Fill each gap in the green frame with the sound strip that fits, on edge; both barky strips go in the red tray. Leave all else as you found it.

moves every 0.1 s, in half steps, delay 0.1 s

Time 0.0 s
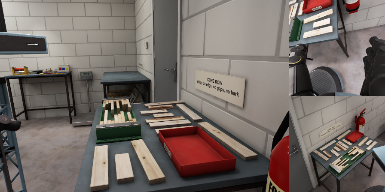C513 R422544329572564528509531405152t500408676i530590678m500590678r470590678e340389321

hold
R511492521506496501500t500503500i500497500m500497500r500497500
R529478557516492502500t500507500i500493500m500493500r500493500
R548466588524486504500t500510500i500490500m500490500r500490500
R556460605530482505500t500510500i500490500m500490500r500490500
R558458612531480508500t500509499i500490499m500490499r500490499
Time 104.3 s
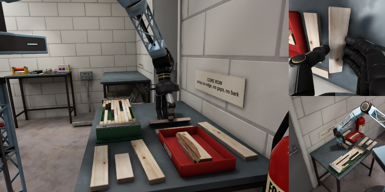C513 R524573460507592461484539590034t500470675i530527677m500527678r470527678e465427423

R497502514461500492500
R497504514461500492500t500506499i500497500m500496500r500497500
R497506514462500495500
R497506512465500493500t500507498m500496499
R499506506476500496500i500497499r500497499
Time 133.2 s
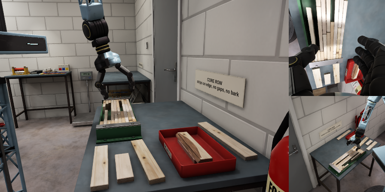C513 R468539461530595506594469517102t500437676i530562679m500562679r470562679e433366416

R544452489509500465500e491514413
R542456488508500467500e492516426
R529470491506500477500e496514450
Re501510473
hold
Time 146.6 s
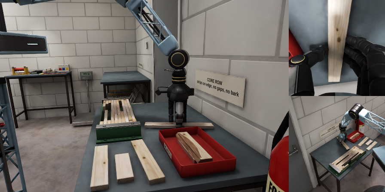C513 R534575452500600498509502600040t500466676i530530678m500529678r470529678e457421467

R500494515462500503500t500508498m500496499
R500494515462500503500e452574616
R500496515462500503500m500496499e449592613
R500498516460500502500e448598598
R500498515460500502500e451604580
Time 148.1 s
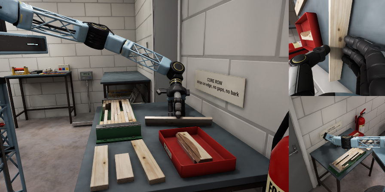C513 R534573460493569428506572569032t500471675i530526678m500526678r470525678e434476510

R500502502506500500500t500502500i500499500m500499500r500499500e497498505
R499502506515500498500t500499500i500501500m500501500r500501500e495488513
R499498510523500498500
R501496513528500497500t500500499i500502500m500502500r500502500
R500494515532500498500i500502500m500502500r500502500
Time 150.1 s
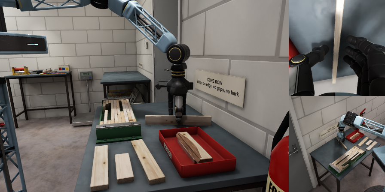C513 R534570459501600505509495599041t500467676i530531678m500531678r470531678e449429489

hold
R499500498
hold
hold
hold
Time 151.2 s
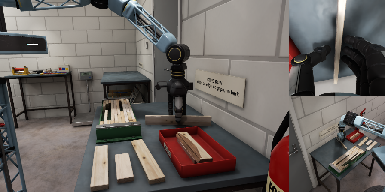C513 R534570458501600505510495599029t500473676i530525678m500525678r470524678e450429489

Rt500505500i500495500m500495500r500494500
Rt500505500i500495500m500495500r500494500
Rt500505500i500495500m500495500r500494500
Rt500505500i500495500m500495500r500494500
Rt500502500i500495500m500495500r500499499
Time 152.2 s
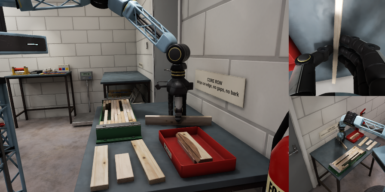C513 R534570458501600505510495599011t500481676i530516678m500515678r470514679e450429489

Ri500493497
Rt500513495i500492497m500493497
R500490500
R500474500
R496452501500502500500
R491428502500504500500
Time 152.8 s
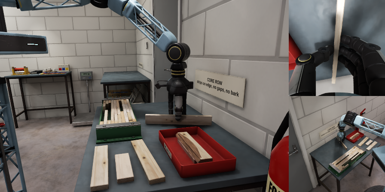C513 R534567458501600505510495599010t500482676i530516678m500515678r470514679e448425490

R476418506500510502500
R453422513500520502500
R425444520500534502500
R398470530501544502500
R382490534501550502500
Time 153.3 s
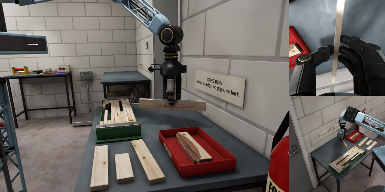C513 R525550461502600505525495597010t500482676i530516678m500515678r470514679e440411496

R376498534500554502500e431448553
R376500534500554502500e430452548
R376498534501554502500e429458546
R374500532501554502500e427462545
R374500534501554502500
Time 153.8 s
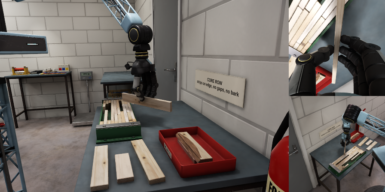C513 R493549470504600505567494574010t500482676i530516678m500515678r470514679e422397509

R376500534500552502500t500512495r500490496
R378498533500552502500
R387504531501548502500
R404510527501542502500
R432518518501532502500e465500522
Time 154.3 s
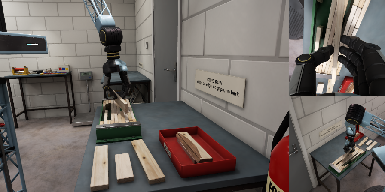C513 R461549479506600504594493534010t500482676i530516678m500515678r470514678e403387518

R458524512501520502500
R480522505500512502500
R496512501
hold
hold
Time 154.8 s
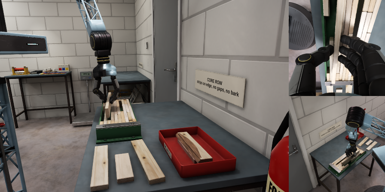C513 R451554482505600503598494516010t500482676i530516678m500515678r470514678e398389522

hold
R502502500500496506500
R504504501499492512500
R504506501
R502506500
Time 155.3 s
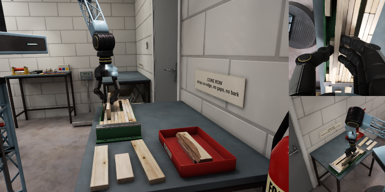C513 R451555483500600503598500520010t500482676i530516678m500515678r470514678e400390522

R498508500
R501510496
R501510494
R501508494
R500508498498500500500
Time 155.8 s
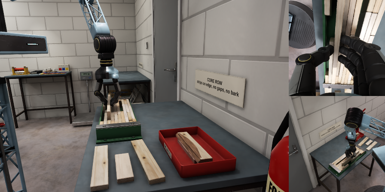C513 R451557482500600503598500520010t500482676i530516678m500515678r470514678e402392522

R500512500496500499500
R500520502496500499500
R500524502496500499500
R500522500
R498516500
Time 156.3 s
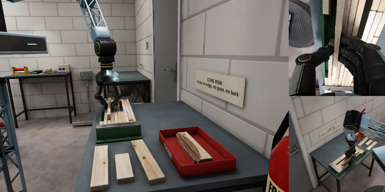C513 R451563482500600500598500520010t500482676i530516678m500515678r470514678e403397525

R500508500
R500502500
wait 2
R500502500t500506498i500496499m500497499r500495498
Rt500501500i500499500m500499500r500499500
Rt500499500i500501500m500501500r500501500
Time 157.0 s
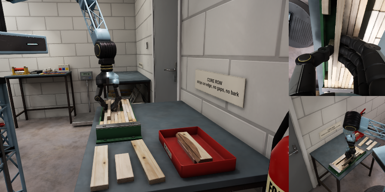C513 R451564482500600500598500520011t500482676i530516678m500515678r470514678e403398525

R500498500
R498486500t500499500i500501500m500501500r500501500
R500472500t500499500i500501500m500501500r500501500
R500458500t500495500i500505500m500505500r500505500
R499456498t500492500i500508500m500509500r500511500
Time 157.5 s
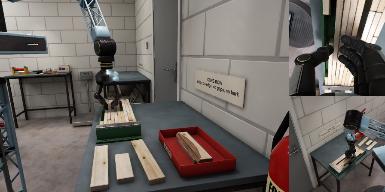C513 R451560482500600500598500520014t500480676i530518678m500517678r470516679e402395524

R500470500t500489500i500511500m500511500r500513500
R500490500t500488500i500512500m500512500r500513500
Rt500488500i500511500m500512500r500512500
Rt500492500
hold
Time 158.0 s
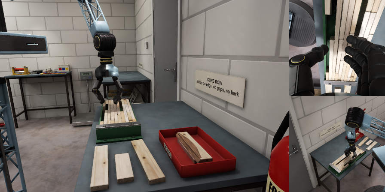C513 R451555482500600500598500520045t500465676i530533678m500533678r470533679e399390523

R499500498
R504502468e516506494
R508506428e542510480
R513508394500500498500e567512463
R513508375e578514454
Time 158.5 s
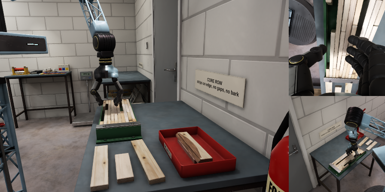C513 R452556473500600500598500520051t500462676i530536678m500536678r470536679e403392521

R512506371500500498500e582520446
R513504369500500498500e580522444
R515500370501500496500e576524443
R513500369e575526439
R512500371499500498500e575528432
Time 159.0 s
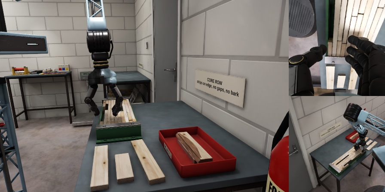C513 R455557439503600501598497521051t500462676i530536678m500536678r470536679e424397507

R514500372e572528428
R513500369500500498500e572530421
R513500369501502496500e569532414
R514502373e563530413
R514508380499500496500e557532413
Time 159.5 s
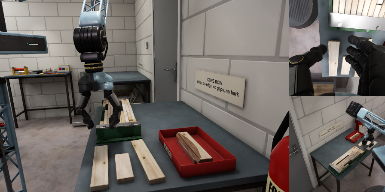C513 R458557404505600501598495520051t500462676i530536678m500536678r470536679e443404486

R510522395e551542420
R508536413e546552433
R507546434
R506546452
R503532472
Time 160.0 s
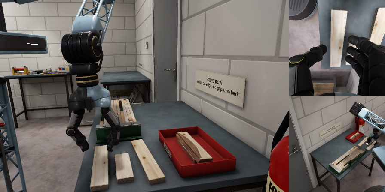C513 R461565381506600501598494520051t500462676i530536678m500536678r470536679e456416466

R501512488
hold
hold
R500520502
R500538502500502498500
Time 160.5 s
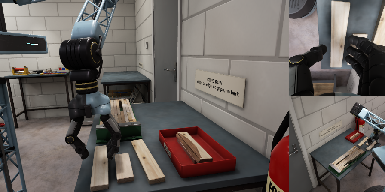C513 R461568378507600501598493520051t500462676i530536678m500536678r470536679e459420462

R498540501e509534496
R498526500e506526501
R488514499
R478504497
R470502495
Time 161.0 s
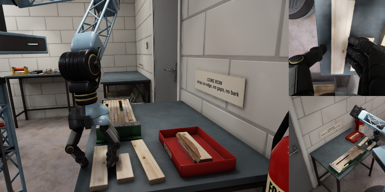C513 R459576378507600501598493519051t500462676i530536678m500537678r470537679e461426461

R468502494m500499500
R469502492
R473502493r500499499
R488502497501500496500
R504502501502500492500i500499499r500499499
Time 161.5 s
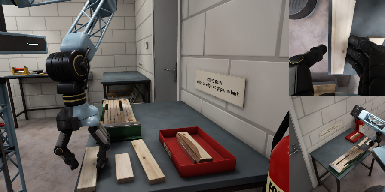C513 R453576377508600501598492519051t500462676i530537678m500537678r470536678e461427459

R508502502
hold
R502500499r500500501
Ri500500501
hold
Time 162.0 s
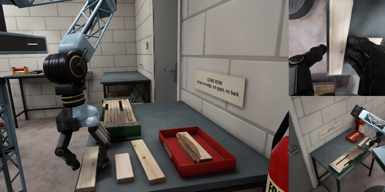C513 R454576377511599502597489519051t500462676i530536678m500536678r470536678e461427457

hold
R500502500t500502500i500498500m500498500r500498500
R500504500500502500500t500506500i500495500m500494500r500494500
Rt500509500i500492500m500491500r500491500
R500500500500502500500t500511500i500490500m500489500r500489500
R500498500500502502500t500501500i500497500m500499500r500499500
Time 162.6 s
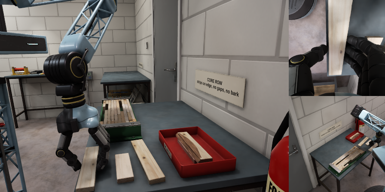C513 R454577377511599502598489519042t500466676i530532678m500531678r470531678e462427457

R502500500499500504500t500504498i500499499m500499499r500499499
R506498501498500514500t500508497i500498498m500498498r500498498e496498517
R510494502496500526500t500510497i500497499m500496499r500496499
R514490503494500533500i500496499m500496499r500496499
R514490503493500535500r500495499
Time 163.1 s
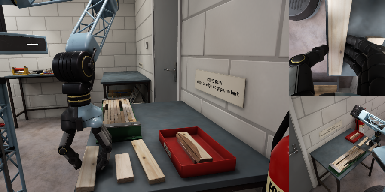C513 R455576377501600500598499518040t500467676i530531678m500531678r470531678e461427460

R514494502493500537500m500496499
R516496502493500537500i500495499m500495499r500495499
R516498504493500537500
R514498503493500535500
R512500501493500535500t500504499i500499500m500499500r500499500
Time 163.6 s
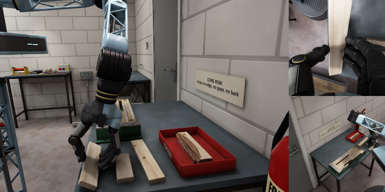C513 R458574378470595495594531517035t500469675i530528678m500528678r470528678e459437470

R512504501493500537500
R514504502493500537500t500504500i500499500m500498500r500498500
R512504501493500535500i500498500
R506504501497500522500t500505499
Rt500508498i500498499m500498499r500497499
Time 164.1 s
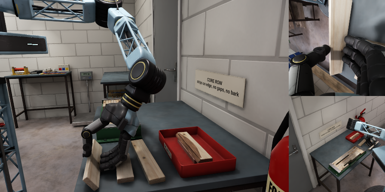C513 R461573378441580489579560515032t500470676i530526678m500526678r470526678e459455474

hold
Rm500498499
Rt500507499i500499500m500498500
R502506500501500496500t500502500m500499500r500499500
R504504501503500486500t500499500i500501500m500501500r500501500
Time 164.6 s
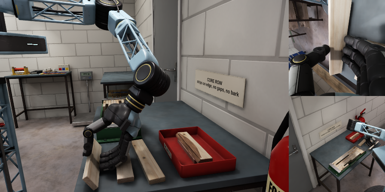C513 R461573378440579489578561515032t500470676i530526678m500526678r470526678e459456473

R510498502503500480500
R514494503503500478500t500499500i500502500m500502500r500502500
R517490504504500476500t500499500m500502500r500502500
R516490504504500474500i500502500m500502500r500502500
R516490504505500470500t500501499
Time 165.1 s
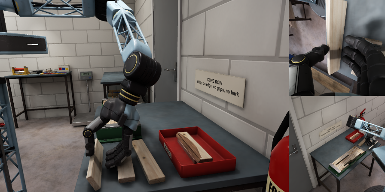C513 R465571379458590492589543516039t500466676i530528678m500528678r470528678e459444474

R514488503507500471500
R510484501507500473500
R502482500505500472500
R482484498505500470500
R465492493506500468500t500501500i500501500m500501500r500502500
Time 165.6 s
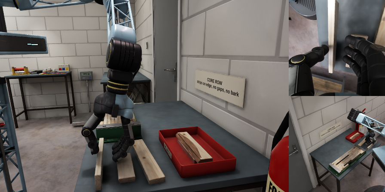C513 R467568379480598496596520518038t500467675i530529678m500529678r470529678e458430470

R461508490506500467500
R470520495506500467500i500502500m500502500
R482516498504500476500
R494506499502500490500
hold
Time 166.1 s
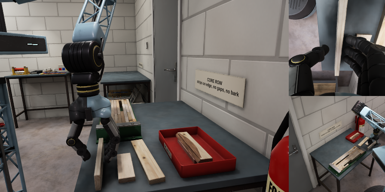C513 R460570378505600500598495518039t500468675i530530678m500530678r470530678e459417457

hold
R504500501i500499500m500499500r500499500
R505500503500502500500t500504500i500496500m500496500r500496500
R505500503i500495500m500495500r500495500
Rt500504500i500495500m500495500r500495500
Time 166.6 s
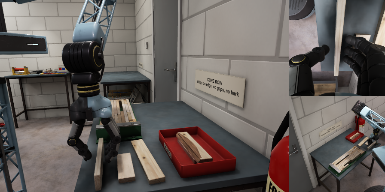C513 R462570378505600501598495517034t500470675i530528678m500528678r470527678e459417457

Rt500504500i500495500m500495500r500495500
Rt500504500i500495500m500495500r500495500
R500500500t500504500i500495500m500495500r500495500
Rt500504500i500495500m500495500r500495500
Rt500504500i500495500m500495500r500495500
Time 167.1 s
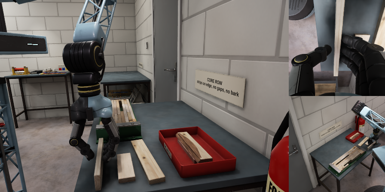C513 R462570378505600501598495517023t500475675i530521678m500521678r470521678e459417457

Rt500504500i500495500m500495500r500495500
Rt500504500i500495500m500495500r500495500
Rt500504500i500495500m500495500r500495500
Rt500504500i500495500m500495500r500495500
Rt500501500i500499500m500499500r500499500
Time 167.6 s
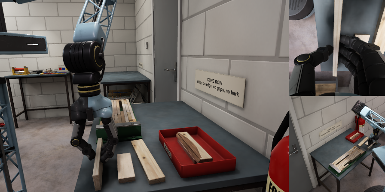C513 R462570378505600501598495517012t500479676i530515678m500515678r470515678e459417457

Rt500505498i500498499m500498499r500498499
Rt500511496i500496498m500496498r500495498
Rt500513495i500494497m500494497r500493497
hold
R500490500t500513495i500493497m500492497r500492497
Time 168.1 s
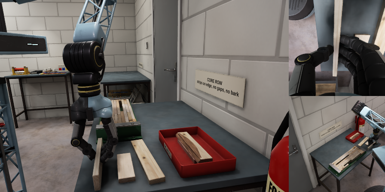C513 R462570378505600501598495517010t500481675i530514678m500514678r470514678e459417457

R500474500
R500450502
R500428506e475440518
R500420525e464432534
R500426549e457432549
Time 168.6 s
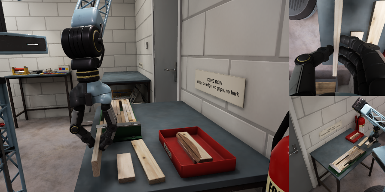C513 R462558379506600501598494517010t500481675i530514678m500514678r470514678e456408459

R499446578e451442564
R499472603502500500500e450458576
R499492619e448472582
R500498624e446476583
R499500626502500500500e442478580
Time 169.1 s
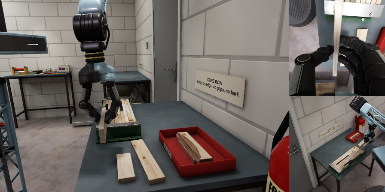C513 R462549404506600501598494517010t500481675i530514678m500514678r470514678e443394476

R499500626e440476574
R499500626502500500500e439480569
R499500626504500501500e440482567
R499500626
R500500624
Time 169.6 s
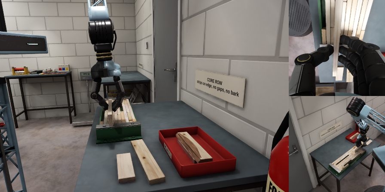C513 R462549438505600503598494517010t500481675i530514678m500514678r470514678e427389497

R500498624
R499498626e432488555
R499500626504500499500e435496554
R499500626
R500500624
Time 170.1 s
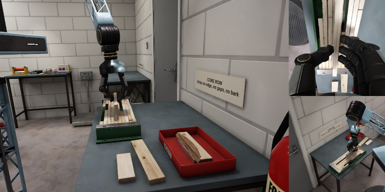C513 R462549471505600504598494517010t500481675i530514678m500514678r470514678e410386512

R500500624
R498504613
R498510597502500500500
R499518568
R500524541
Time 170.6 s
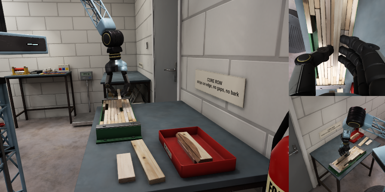C513 R462551500505600505598494517010t500481675i530514678m500514678r470514678e396388523

R499520518
hold
hold
R500498498
hold
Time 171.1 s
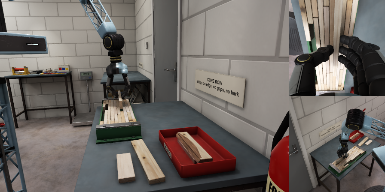C513 R462554504505600505598494517010t500481675i530514678m500514678r470514678e396391525

hold
R502504499499500504500
R506510500498500508500
R506514500
R503514497
R498510493
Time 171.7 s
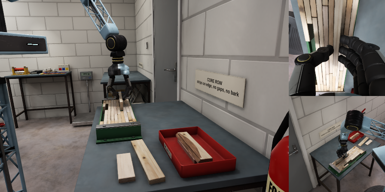C513 R463556504502600505599498517010t500481675i530514678m500514678r470514678e397394526

R500508494498500500500
R500510500496500499500
R499512504496500499500
R499518504496500499500
R500524502496498499500
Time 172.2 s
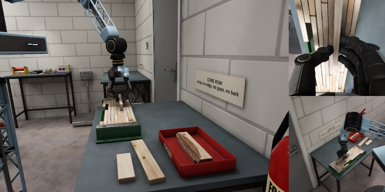C513 R463559503502600502599498517010t500481675i530514678m500514678r470514678e398398528

R500524500496500499500
R500518500
R500510500
hold
hold
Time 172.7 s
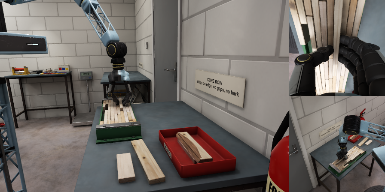C513 R463564504502600500599498517010t500481675i530514678m500514678r470514678e398402530

R500502500t500509497i500495498m500495498r500495498
Rt500503499i500499499m500499499r500498499
Rt500499500i500501500m500501500r500501500
R500498500
R498486500t500498500
R498472500i500501500m500501500r500501500
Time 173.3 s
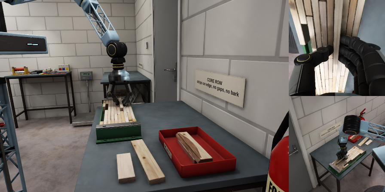C513 R463564504502600500599498517013t500479675i530516678m500516678r470516678e398402530

R500458498t500497500i500504500m500503500r500503500
R500456498t500493500i500509500m500509500r500509500
R500470500t500489500i500511500m500512500r500512500
Rt500488500i500512500m500513500r500513500
Rt500487500i500512500m500512500r500512500
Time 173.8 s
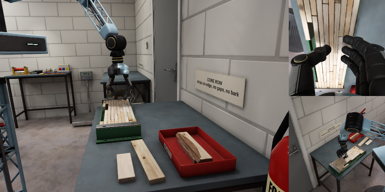C513 R463555504502600500599498517030t500471675i530525678m500525678r470525678e394395529

Ri500510500m500509500r500509500
Rt500495500i500506500
R502500492t500499500
R507502456
R511506414
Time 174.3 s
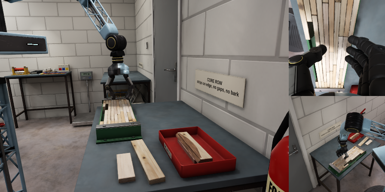C513 R463555502502600500599498517051t500461676i530536678m500536678r470536679e394395528

R516506380e569494456
R520506365500498498500e579496448
R519504360e584498439
R519504358e583502434
R519502358500500498500e579506431
